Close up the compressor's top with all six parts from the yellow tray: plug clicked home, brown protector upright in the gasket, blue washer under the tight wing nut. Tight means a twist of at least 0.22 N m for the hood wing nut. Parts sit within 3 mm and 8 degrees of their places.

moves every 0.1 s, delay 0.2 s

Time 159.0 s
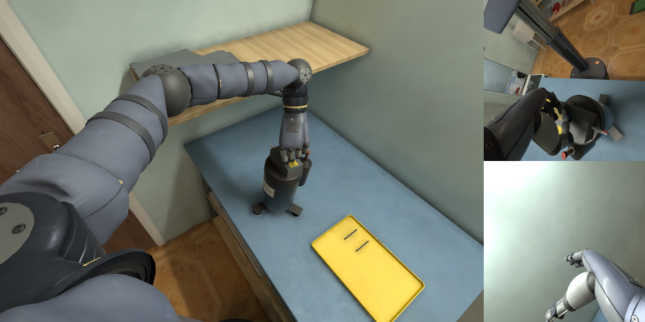C550 R620487267520506598596520479096t515488623i521606624m504606625r487607622l472604602e600509154 L532622362519597514525482595007t518469606i518437607m507456574r490460566l479461560e464559345 E531550

hold
L500499500500496500500i500499500
L501497501501477500500
L500494501501457500500e473497504
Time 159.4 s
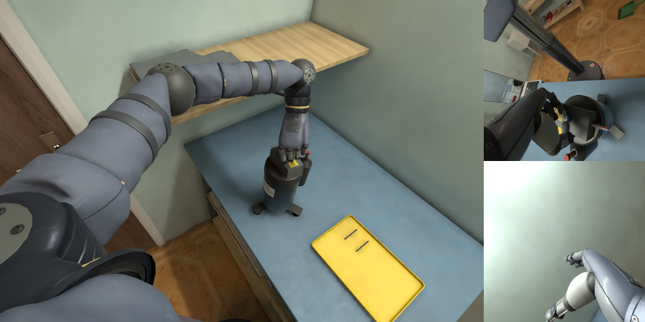C550 R620487267520506598596520479096t515488623i521606624m504606625r487607622l472604602e600509154 L532622363519597514524481595007t518469607i518437608m507456574r490460566l479461560e464558345 E531550

L499491501500448500500e465493503
L498489501500447500500i500501500
L499491500500448500500t501501500
L500494501500450499500
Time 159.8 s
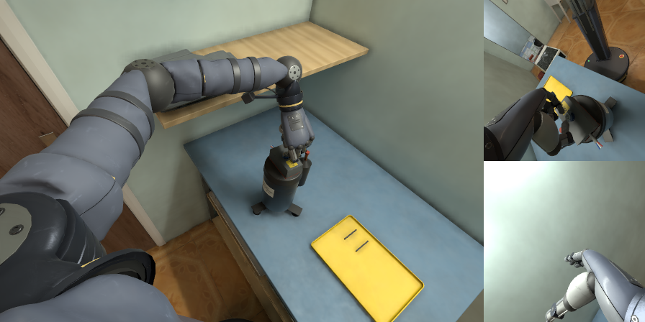C550 R620487267520506598596520479096t515488623i521606624m504606625r487607622l472604602e600509154 L531619363503597524456480588007t517468606i518437608m507456574r490460566l479461560e451556346 E531550

L500497501500454499500e478488499
L500499501500457499500
L499500500500459500500
L499500499500461500500
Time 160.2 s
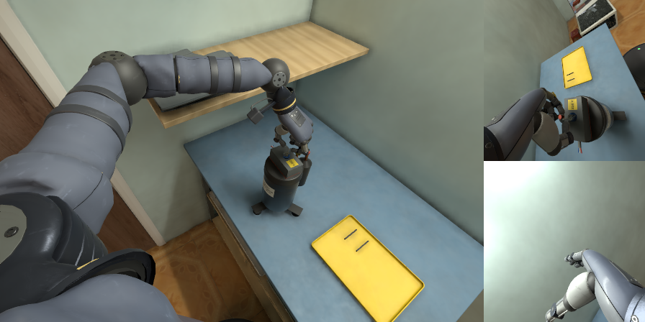C550 R620487267520506598596520479096t515488623i521606624m504606625r487607622l472604602e600509154 L531617364488597521410481538007t518469606i518437608m507456574r490460566l479461560e441551345 E531550

L499499500500463499500
L499500500500463499500
L499500500500461500500e506492501
L500500499500460500500
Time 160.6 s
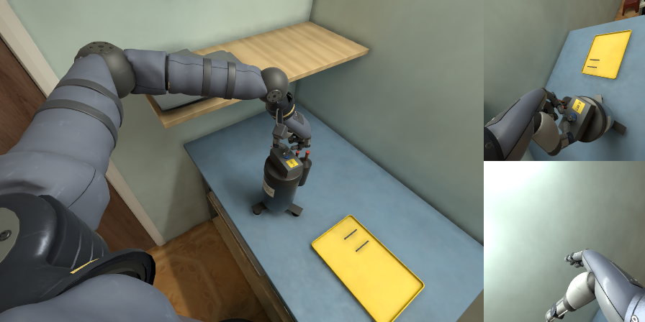C549 R620487267520506598596520479096t515488623i521606624m504606625r487607622l472604602e600509154 L530617364480597512402481490007t518469606i518437608m507456574r490460566l479461560e439549345 E531550

L501500499500456500500
L500501500500452500500
L500500500500449500500e526500502
L499500500500447500500
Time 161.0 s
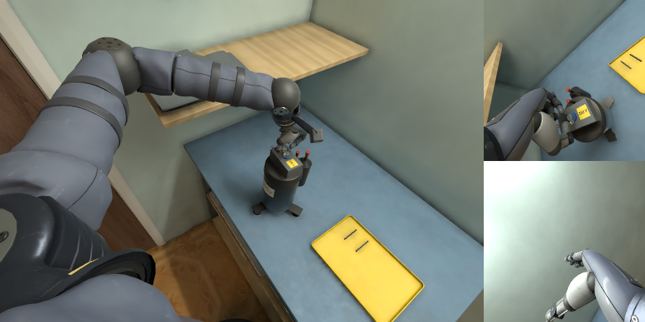C549 R620488267520506598596520479096t515488623i521606624m504606625r487607622l472604602e600509154 L530618363477597498427481434007t518469606i518437608m507456574r490460566l479461560e443547346 E531550

L499501499500448501500e531502501
L500504499499453501500
L500509499500469501500
L500514499500490501500
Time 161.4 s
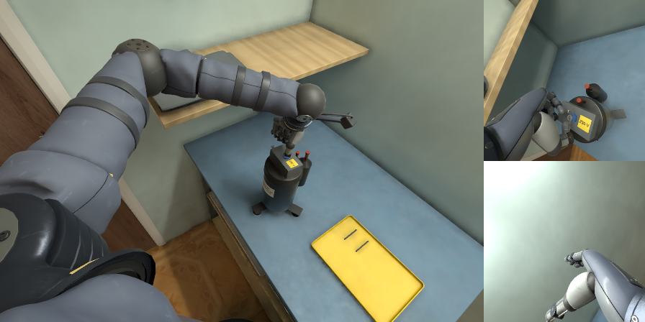C549 R620487267520506598596520479096t515488623i521606624m504606625r487607622l472604602e600509154 L530618362487597481502481402007t518469606i518437608m507456574r490460566l479461560e457549346 E531550

L499511500500518500500e493499501
L499505500499542500500
L499500500499552500500
L500499500500553500500e471497499
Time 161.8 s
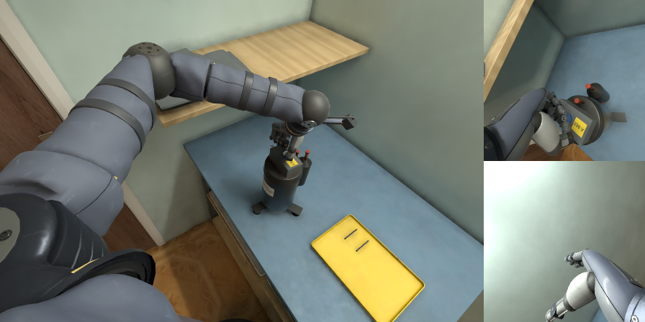C550 R620486267520506598596521479096t515488623i521606624m504606625r487607622l472604602e600508154 L530621362482597484482481404007t518469606i518437608m507456574r490460566l479461560e455548346 E531550

L501500500500552499500
L501500500500550499500t499500500e477496499
L501500499500546499500
L501500500500542499500
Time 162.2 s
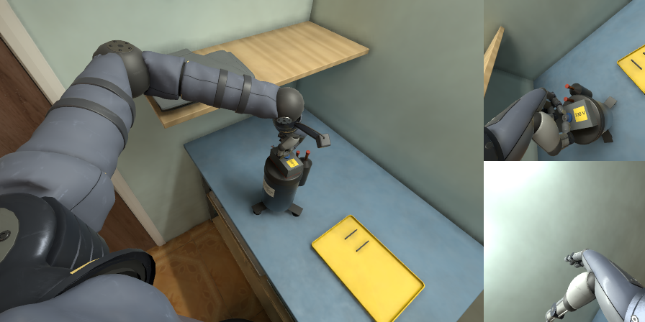C550 R620487267520506598596520479096t515488623i521606624m504606625r487607622l472604602e600509154 L530622363476597501419480444008t518469606i518437608m507456574r490460566l479461560e444548346 E531550

L500500500499539499500t499499500
L500500500500538500500
L501500500500537500500
L501500500500538500500
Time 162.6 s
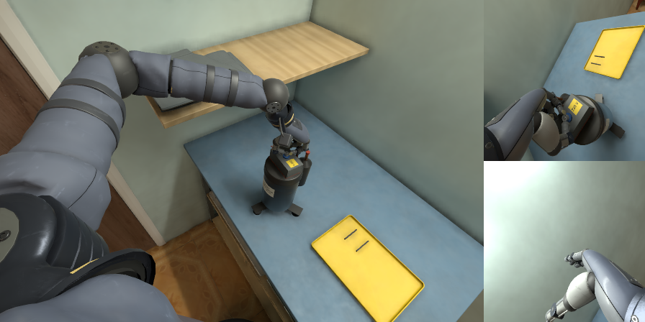C550 R620487267520506598596520479096t515488623i521606624m504606625r487607622l472604602e600509154 L530623363481597514402481500007t518469606i518437608m507456574r490460566l479461560e441550345 E531550

L500500500500540500500
L500500500500542500500e513509501
L501500499500545500500
L501500499500549500500
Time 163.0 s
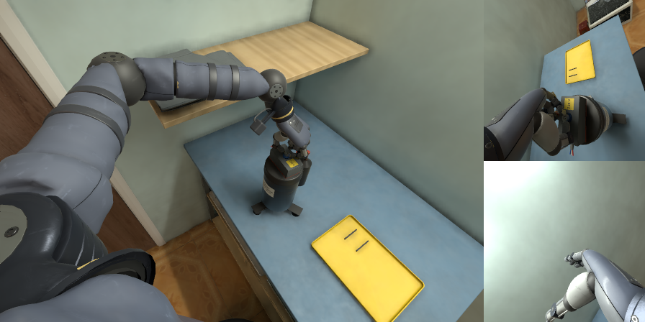C550 R620487267520506598596520479096t515488623i521606624m504606625r487607622l472604602e600509154 L531623364492597522419481555007t518469606i518437608m507456574r490460566l479461560e444554345 E531550

L500500499500552500500i500501499e531507501
L500500499500553500500
L500500499500554500500i500502499e537499499
L500500499500551501500
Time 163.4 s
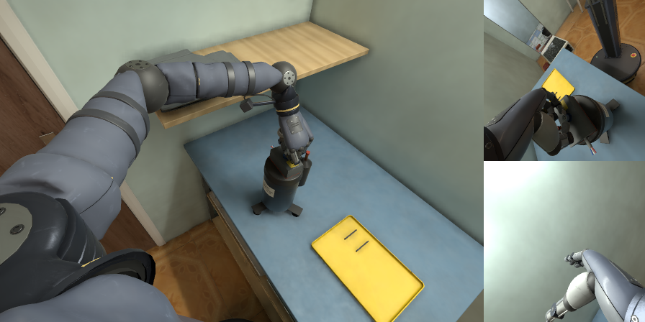C550 R620488267520506598596520479096t515488623i521606624m504606625r487607622l472604602e601509154 L532623363508597522469481593007t518469607i518437608m507456574r490460566l479461560e452557346 E531550

L500499500501532501500
Li500501500
L500500500501502501500i500499500
hold
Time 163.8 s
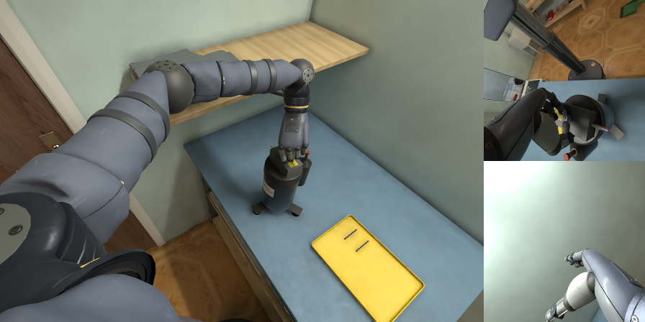C550 R620487267520506598596520479096t515488623i521606624m504606625r487607622l472604602e600509154 L532622363519597514526481595007t518469607i518438607m507456574r490460566l479461560e464557345 E531550

L500499500500496500500
L500497500500477500500t499500499
L500494500500457500500e473496504
L499491501500448500500
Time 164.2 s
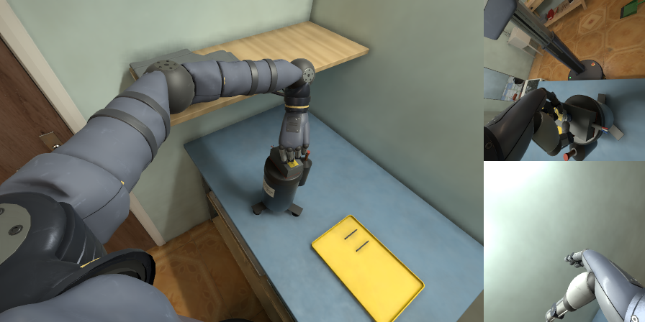C550 R620487267520506598596521479096t515488623i521606624m504606625r487607622l472604602e600509154 L532622363517597517512481597007t517469606i518437607m507456574r490460566l479461560e462557345 E531550

L499490501500446500500t500500501
L499491501500447500500e467490500
L499494501500450500500e471486499
L500497501500454500500
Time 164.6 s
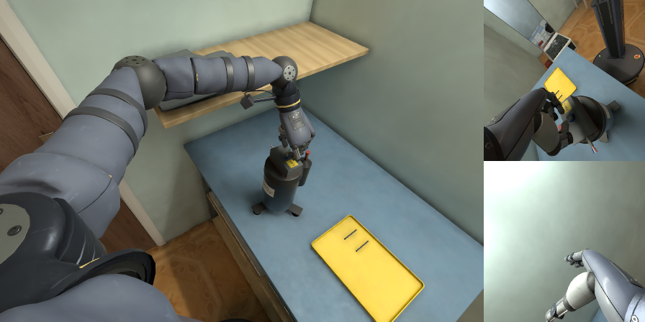C550 R620487267520506598596520479096t515488623i521606624m504606625r487607622l472604602e601509154 L532619363501597523447481583007t517469606i518437607m507456574r490460566l479461560e451555346 E531550

L500499500500457499500
L500499500501460499500
L499500500500462500500
L499500500500463500500e500488500
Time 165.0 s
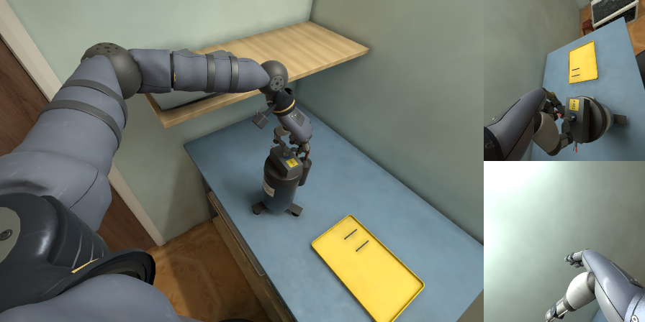C550 R620487267520506598596520479096t515488623i521606624m504606625r487607622l472604602e600509154 L531617364485597519405481524007t517469607i518437607m507456574r490460566l479461560e440548345 E531550

L499500500500463500500
L500500500500462500500
L500500500500460500500
L500499500500456500500e513494501
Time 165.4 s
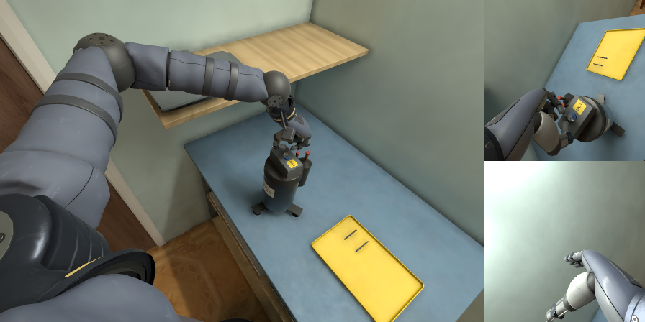C549 R620488267520506598596520479096t515488623i521606624m504606625r487607622l472604602e601509154 L530618363477597508407480469007t517469607i518437607m507456574r490460566l479461560e441545345 E531550

L499500499500452500500
L499500499500449500500
L500499500500447500500e529499501
L500501499500447501500
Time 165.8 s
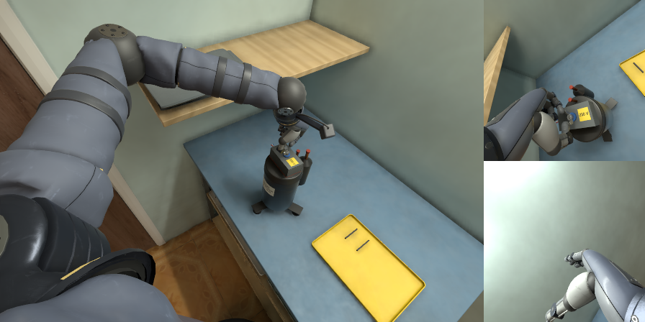C550 R620486267520506598596520479096t515488623i521606624m504606625r487607622l472604602e600508154 L529616363477597493441481422007t517469607i518437607m507456574r490460566l479461560e446542346 E531550

L500504499500452501500
L500511499500469501500
L500515499500490501500
L499511500500519500500
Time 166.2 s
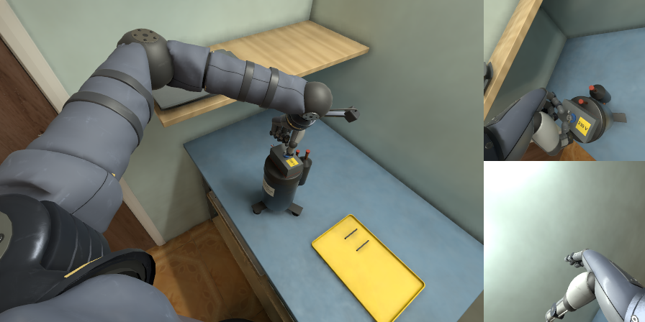C549 R620486267520506598596521479096t515488623i521606624m504606625r487607622l472604602e600508154 L530619362488597480511481402007t517469607i518437607m507456574r490460566l479461560e459545346 E531550

L499504500499542500500e478495502
L499501501500552500500e472492500
L500501500500554499500
L500500500500553500500
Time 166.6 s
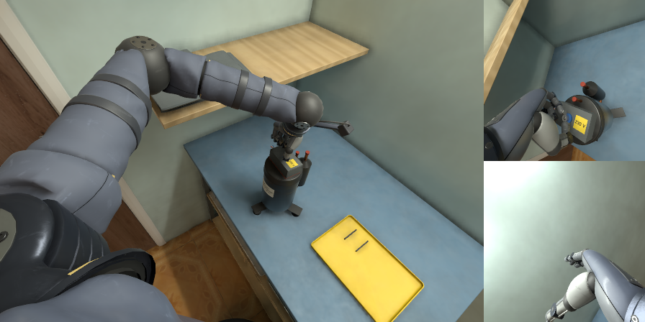C549 R620488267520506598596520479096t515488623i521606624m504606625r487607622l472604602e601509154 L530623362479597488463481409007t517469607i518437607m507456574r490460566l479461560e453546346 E531550

L501498501500551500500t500500499i500501500e477497499
L501500500499546499500t500500499i500501500
L501500500499542499500
L500500500500539499500i500501500
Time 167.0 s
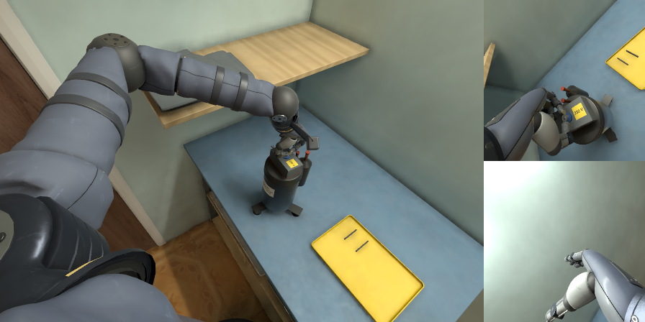C550 R620489267520506598596520479096t515488623i521606624m504606625r487607622l472604602e601510154 L530624363476597505411480458008t518469607i518436608m507456574r490460566l479461560e444547345 E531550

L500499500500537499500
L501500500500537499500
L501500500500537500500i500502500
L500500500500539500500
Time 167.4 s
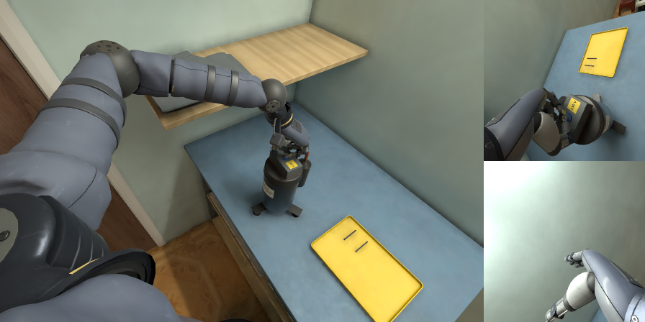C550 R620489267520506598596520479096t515488623i521606624m504606625r487607622l472604602e601510154 L530624364483597517403481513008t518469606i518437608m507456574r490460566l479461560e441550345 E531550

L500500499500542500500t499499500
L500500499500546500500e519509502
L500500500500549500500
L500500500500552500500i500501499
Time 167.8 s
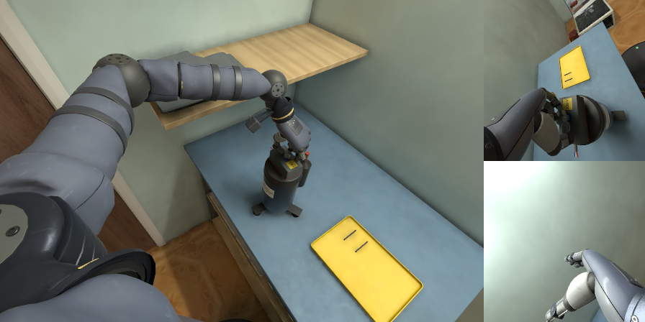C549 R620488267520506598596520479096t515488623i521606624m504606625r487607622l472604602e601509154 L531623363496597523429481568008t518469606i518437608m507456574r490460566l479461560e446554346 E531550

L500500499500553500500e535505500
L500500499500554500500
L500500500501551501500
L500500500500532501500
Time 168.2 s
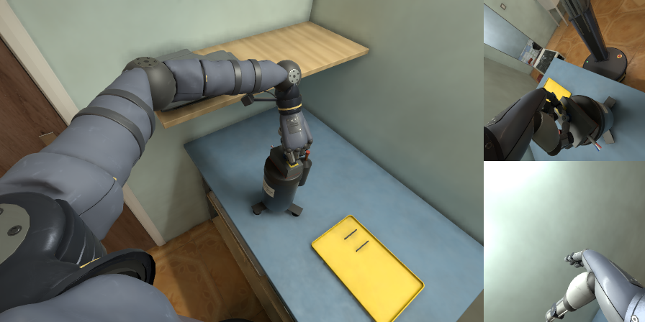C550 R620487267520506598596520479096t515488623i521606624m504606625r487607622l472604602e600509154 L532623363515597519499481598007t518469607i518437608m507456574r490460566l479461560e459556345 E531550

hold
L500500500501502500500
hold
Lt498499500
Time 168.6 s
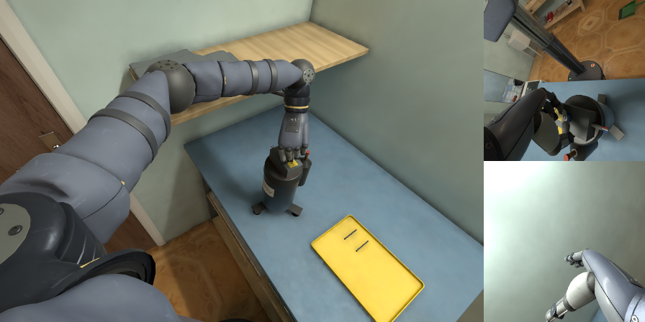C550 R620487267520506598596520479096t515488623i521606624m504606625r487607622l472604602e600509154 L532623363519597514526481595007t518469606i518437608m507456574r490460566l479461560e465556345 E531550

L500499500500496501500e498496500
L501497500500477501500e488495502
L501493501501457500500
L499491501500448500500t500500499i500499500e465495503
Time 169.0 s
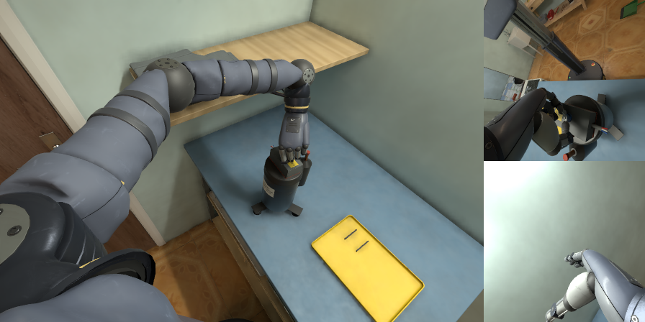C550 R620488267520506598596521479096t515488623i521606624m504606625r487607622l472604602e600509154 L532622363516597517512481597007t517469607i518438608m507456574r490460566l479461560e462555345 E531550

L498490501500446499500e464492502
L499492501500447499500t501501500e466488500
L499494500500450499500
L500497500500454500500
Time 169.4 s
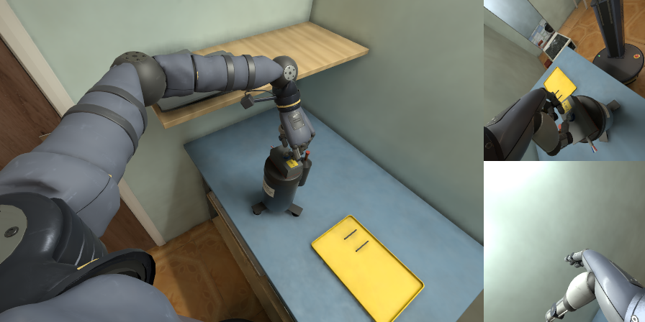C550 R620487267520506598596520479096t515488623i521606624m504606625r487607622l472604602e601509154 L532619364501597524447480583007t517469606i518437608m507456574r490460566l479461560e452553346 E531550

L500499500500457500500
Re500501500 L500500500500460499500e490485499
L499500500500462499500
L499499500500463500500
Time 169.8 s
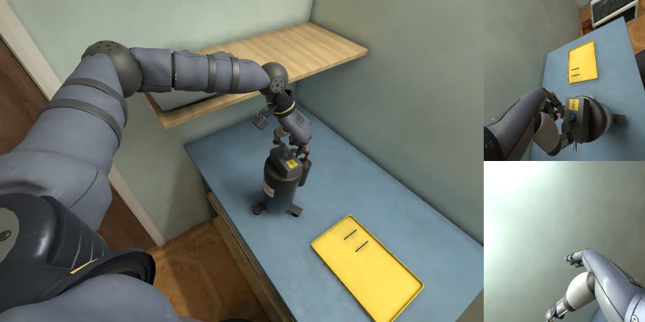C549 R620488267520506598596520479096t515488623i521606624m504606625r487607622l472604602e600509154 L531618364485597518405481524008t517469606i518437608m507456574r490460566l479461560e441547345 E531550

L499499500500463500500
L500500500500462500500
L500501500500460500500e512494501
L500500500500456500500
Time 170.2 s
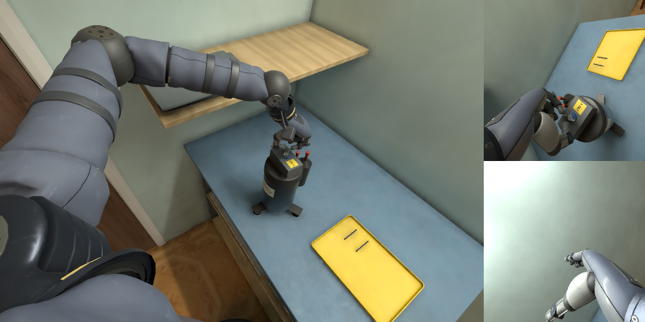C549 R620488267520506598596520479096t515488623i521606624m504606625r487607622l472604602e601509154 L530618363478597509405481476008t517469606i518437608m507456574r490460566l479461560e441543345 E531550

L499499500500452500500e520495501
L500500499500449500500
L500500499500447500500
L500501499500447500500e530503500
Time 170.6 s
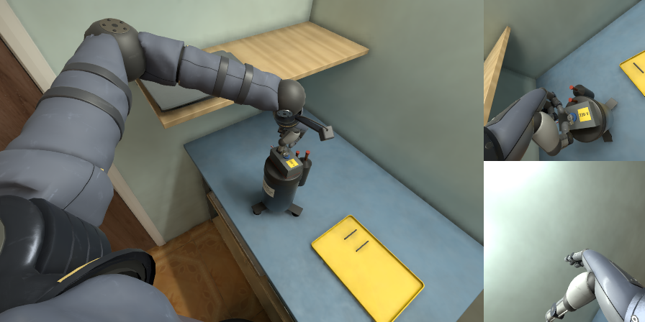C550 R620487267520506598596520479096t515488623i521606624m504606625r487607622l472604602e601509154 L530618363477597493441481422008t517469606i518437608m507456574r490460566l479461560e447540346 E531550

L499504499500452501500
L500510499500469501500
L500515499499490501500
L499511500499519501500e494500500
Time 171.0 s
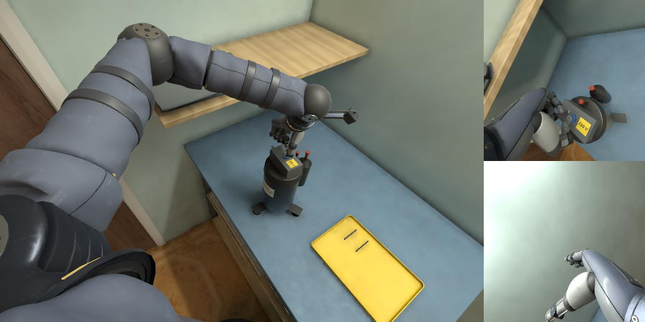C549 R620488267520506598596521479096t515488623i521606624m504606625r487607622l472604602e600509154 L530620362488597480511481402008t517469606i518437608m507456574r490460566l479461560e460543346 E531550

L499505500500542500500e480494501
L499500500500552499500e470495501
L500499500500554499500
L500500500500553500500i500501500
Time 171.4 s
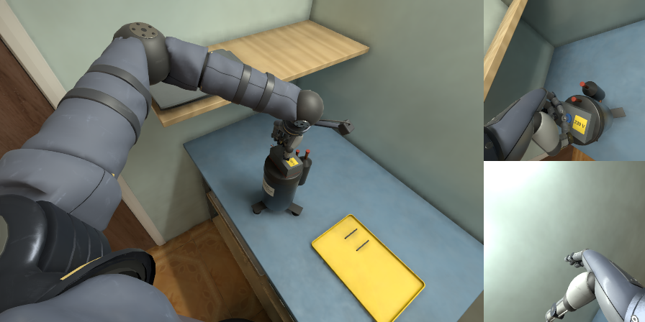C550 R620487267520506598596520479096t515488623i521606624m504606625r487607622l472604602e600509154 L530622362481597486472481406008t517469606i518436608m507456574r490460566l479461560e457542346 E531550

L501500500500550500500e479500499
L501500500500546499500i500502500
L501500500500542499500
L500500500499538499500
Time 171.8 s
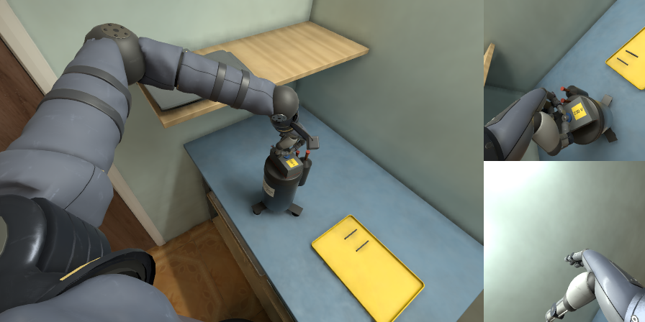C550 R620487267520506598596520479096t515488623i521606624m504606625r487607622l472604602e600509154 L530623363476597503415480452008t518469606i518436608m507456574r490460566l479461560e446542346 E531550

L500500500499536499500t500499500
L500500500500537500500i500502499e498509500
L500500500500538500500
L501500500500539500500
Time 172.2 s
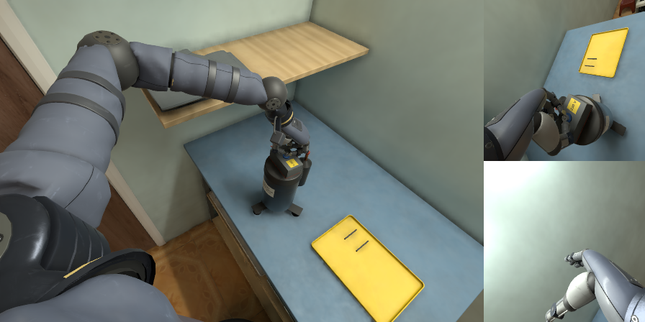C550 R620487267520506598596520479096t515488623i521606624m504606625r487607622l472604602e601509154 L530623363483597517403481513008t518469607i518437608m507456574r490460566l479461560e442546345 E531550

L500500500500542500500
L500500500500546500500e517512501
L500500500500549500500
L500500499500551500500t499499499
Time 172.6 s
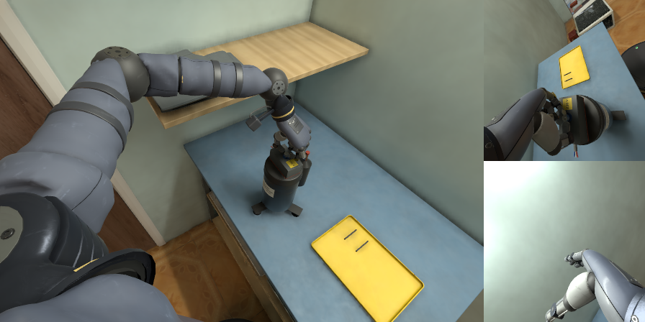C550 R620488267520506598596520479096t515488623i521606624m504606625r487607622l472604602e601509154 L531623364496597523429481568007t518469607i518437608m507456574r490460566l479461560e447552346 E531550

L500500499500553500500e532505499
L500500499500555500500i500501498
L500500499500551500500
L500500500500532500500e523498498
